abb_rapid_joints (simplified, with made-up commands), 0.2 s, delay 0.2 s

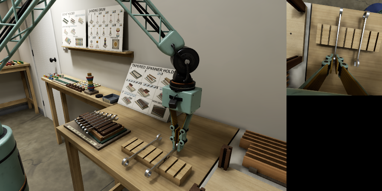R joints 50 42 95 0 43 -50, 557 -632 50, 0 0 -100, -1 100 0, 7. Torso joints 86. Base. Camera 12 -930 481, 70 62 -34, 66 -75 -1
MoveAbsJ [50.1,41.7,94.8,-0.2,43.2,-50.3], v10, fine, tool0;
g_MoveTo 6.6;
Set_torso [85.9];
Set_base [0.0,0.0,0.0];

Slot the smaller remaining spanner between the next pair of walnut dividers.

MoveAbsJ [48.4,36.8,97.2,-0.3,46.0,-48.4], v200, fine, tool0;
g_MoveTo 0.0;
Set_base [0.0,0.1,0.0];
